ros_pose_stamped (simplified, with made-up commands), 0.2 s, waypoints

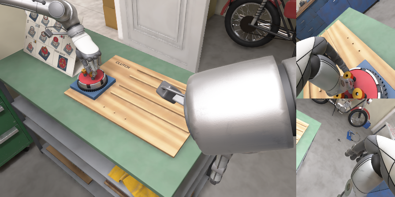R 536 -317 304, 0 0 -100, 100 0 0, 104, tips 9 -10 133, 25 112 135, 7 113 135, -11 113 131. L 568 301 94, 0 -1 -100, -12 99 -1, 5, tips 16 -36 134, 17 -67 135, 7 -48 68, -11 -47 60. Camera 283 -392 659, 45 55 -71, 76 -65 -2
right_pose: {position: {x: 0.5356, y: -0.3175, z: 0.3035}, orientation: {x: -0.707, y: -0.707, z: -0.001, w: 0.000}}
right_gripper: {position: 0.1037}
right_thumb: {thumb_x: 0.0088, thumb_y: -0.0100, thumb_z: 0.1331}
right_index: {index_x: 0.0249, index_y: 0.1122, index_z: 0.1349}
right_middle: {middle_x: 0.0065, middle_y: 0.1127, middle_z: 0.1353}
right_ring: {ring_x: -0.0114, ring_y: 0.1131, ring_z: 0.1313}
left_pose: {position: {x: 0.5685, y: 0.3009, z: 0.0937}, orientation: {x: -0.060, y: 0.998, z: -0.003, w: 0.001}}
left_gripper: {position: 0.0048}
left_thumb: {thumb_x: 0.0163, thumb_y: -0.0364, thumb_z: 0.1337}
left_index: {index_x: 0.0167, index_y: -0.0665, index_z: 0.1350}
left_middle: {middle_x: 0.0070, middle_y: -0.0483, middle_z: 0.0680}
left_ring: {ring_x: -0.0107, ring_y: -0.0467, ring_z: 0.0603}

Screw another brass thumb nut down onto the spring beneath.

right_pose: {position: {x: 0.5356, y: -0.3175, z: 0.3036}, orientation: {x: -0.707, y: -0.707, z: -0.001, w: 0.000}}
left_pose: {position: {x: 0.5709, y: 0.3025, z: 0.0937}, orientation: {x: -0.143, y: 0.990, z: 0.000, w: -0.002}}
left_gripper: {position: 0.0054}
left_thumb: {thumb_x: 0.0164, thumb_y: -0.0360, thumb_z: 0.1337}
left_index: {index_x: 0.0177, index_y: -0.0664, index_z: 0.1349}
left_middle: {middle_x: 0.0069, middle_y: -0.0483, middle_z: 0.0679}
left_ring: {ring_x: -0.0107, ring_y: -0.0468, ring_z: 0.0603}
